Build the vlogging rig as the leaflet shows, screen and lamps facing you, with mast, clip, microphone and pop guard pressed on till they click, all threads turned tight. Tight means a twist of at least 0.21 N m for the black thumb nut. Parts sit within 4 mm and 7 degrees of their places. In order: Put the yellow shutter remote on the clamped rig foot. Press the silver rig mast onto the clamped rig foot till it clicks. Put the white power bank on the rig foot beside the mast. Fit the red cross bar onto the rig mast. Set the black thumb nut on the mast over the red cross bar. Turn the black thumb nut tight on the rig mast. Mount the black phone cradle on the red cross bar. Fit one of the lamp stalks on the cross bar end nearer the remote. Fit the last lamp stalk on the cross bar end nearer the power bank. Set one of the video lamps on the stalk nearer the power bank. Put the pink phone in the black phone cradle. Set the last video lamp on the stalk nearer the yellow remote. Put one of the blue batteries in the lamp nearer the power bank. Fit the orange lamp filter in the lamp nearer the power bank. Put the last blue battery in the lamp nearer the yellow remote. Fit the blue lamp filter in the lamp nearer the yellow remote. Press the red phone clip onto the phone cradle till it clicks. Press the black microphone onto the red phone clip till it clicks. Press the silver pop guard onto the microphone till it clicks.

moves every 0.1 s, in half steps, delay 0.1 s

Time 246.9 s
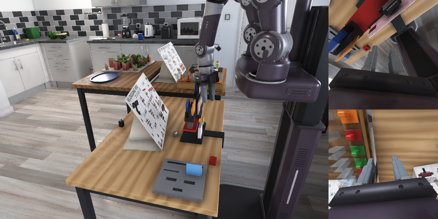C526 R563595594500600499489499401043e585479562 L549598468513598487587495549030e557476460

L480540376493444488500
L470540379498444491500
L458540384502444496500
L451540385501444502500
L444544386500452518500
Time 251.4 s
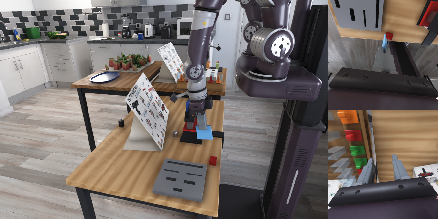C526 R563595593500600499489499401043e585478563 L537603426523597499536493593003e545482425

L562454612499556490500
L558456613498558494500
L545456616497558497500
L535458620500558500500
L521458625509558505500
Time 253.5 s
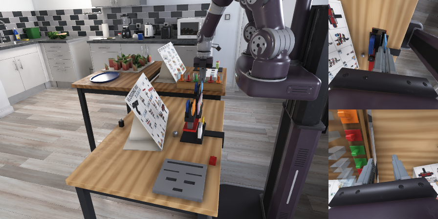C526 R563595594500600499489499401043e585478563 L550591522499600498597500474003e568482479

hold
L500498497
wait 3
L499498498
L494500499
L493502498
L497506497
L500506497
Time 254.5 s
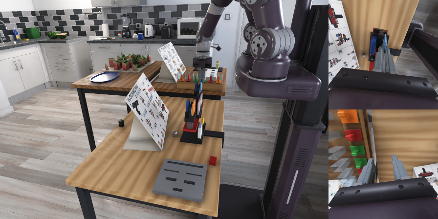C526 R563595594500600499489499401043e585478563 L549591522499600498597500474003e567482479

L502508499
L502508499502500499500
L502508499
L500506497
L500506497
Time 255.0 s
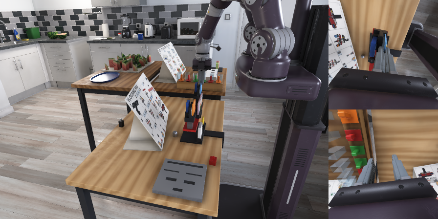C526 R563595594500600499489499401043e585478563 L549593522500600499597500474003e567484480

L502508496
L503508497
L503506497
L500502497
hold
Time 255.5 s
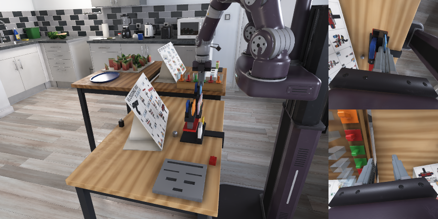C526 R563595594500600499489499401043e585478563 L549595522500600498597500474003e566485481

hold
L500498497
hold
hold
hold
L502498499500500500511
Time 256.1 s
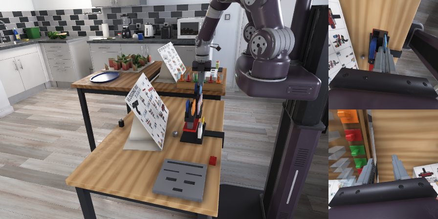C526 R563595594500600499489499401043e585478563 L548595522500600499597500474003e566485481

hold
hold
L502490496
L502476496
L507462484
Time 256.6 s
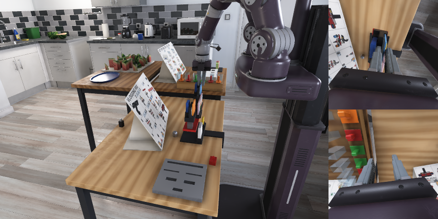C526 R563595594500600499489499401043e585478563 L549594522500600499597500474014e566485480

L513454468
L524470438500504500500
L534498409500506500500
L541526390496508498500
L542540384489510496500
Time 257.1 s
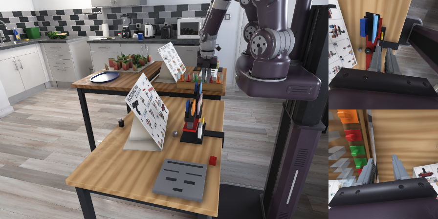C526 R563595593500600499489499401043e585478563 L554589508500600499596500471014e570476471

Re498500501 L530534415489508496500e505508481
L515516462495504497500
hold
L502498499500500500540
L509512467496500498500
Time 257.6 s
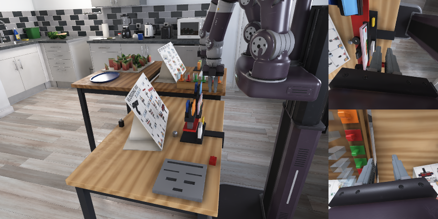C526 R563595594500600499489499401043e585478563 L558594494502600494594496467014e571476466

L520534421491502495500
L524550389489502491500
L519554382494502492500
L509554383499500496500
L497554388506500501500
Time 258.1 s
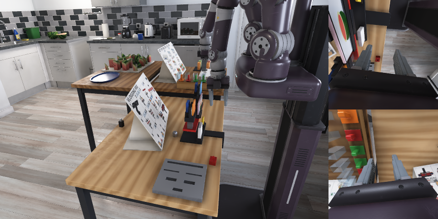C526 R563595593500600499489499401043e585478563 L562605471508599488593489466054e567480464

L484556391510500502500
L474556394511500504500
L476546418509500505500
L480530449505500506500
L484518469501500504500
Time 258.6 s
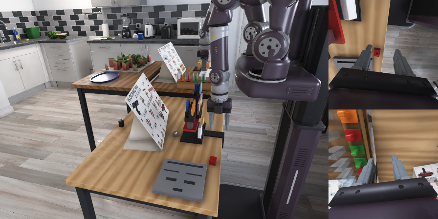C526 R563595593500600499489499401043e585478563 L557619446507600497594493466054e556492447

L485514476501500504500
L485516476
L484516472501500504500e489516475
L486516467e479516475
Re498500501 L486526465499500506500e477526472
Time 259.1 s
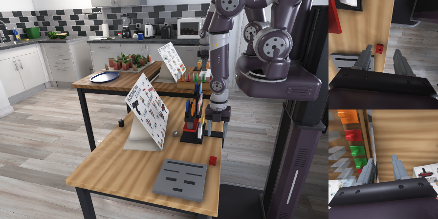C526 R563595594500600499489499401043e584478563 L553624439504600499594496466054e555497439

Re497500503 L483550457e458550465
Re497498503 L483564454499500506500e440566462
Re497498503 L487556469e449558473
Re497498503 L494534487e467538491
L500514497
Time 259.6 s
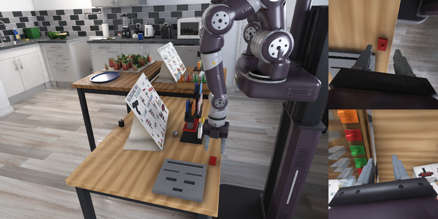C526 R563594593500600499489499401043e584478564 L549637430502600500594499466054e544509430

hold
hold
hold
Re498500501 L497514497e487516500
Re497500503 L499528496e475534498
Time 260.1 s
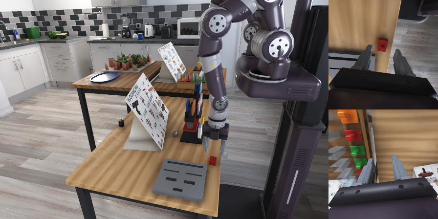C526 R563595593500600499489499401043e584478564 L549638430501600500594499466054e542511430

Re497498503 L500544497498500501500e467550498
Re497498503 L499552498e473558502
L502546499
L502530499
L503512497
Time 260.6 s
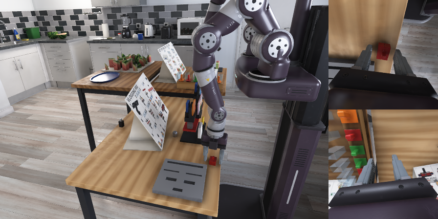C526 R563595593500600499489499401043e584477565 L549650430501600499594499466054e536523430

hold
hold
hold
L500500500500500500460
L502500499500500500460
L502498499501500502460
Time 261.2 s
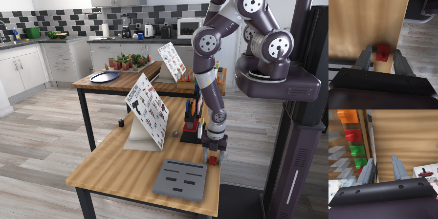C526 R563595593500600499489499401043e584477565 L549651430500600499594499466054e535525430

L502498499501500502473
hold
hold
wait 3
L502484499
L502462499
